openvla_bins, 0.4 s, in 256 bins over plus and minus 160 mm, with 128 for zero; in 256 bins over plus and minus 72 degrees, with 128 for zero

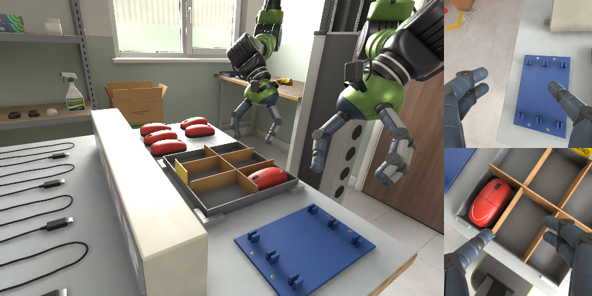R 83 -33 638, -20 98 0, -94 -19 29, 68, tips 0 -43 146, 12 42 147, -12 42 147. L 185 28 346, -37 91 -20, -59 -7 81, 79, tips 0 49 146, 12 -48 146, -12 -48 147. Camera 333, 4 -91 -41

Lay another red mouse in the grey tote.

106 101 171 128 74 140 138 128 128 128 128 128 128 128 128 128 128 128 128 128 128 128 162 128 128 128 128 128 128 128 128 128
